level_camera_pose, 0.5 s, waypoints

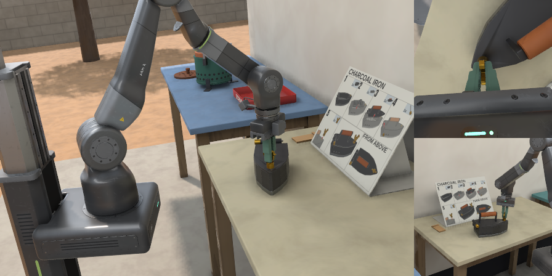R 126 558 1251, 0 100 0, 66 0 75, 7. Camera 1469, -4 36 93, 99 10 0
R531639563500600500566500575007

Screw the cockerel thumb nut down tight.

R531640563500600500596500472000
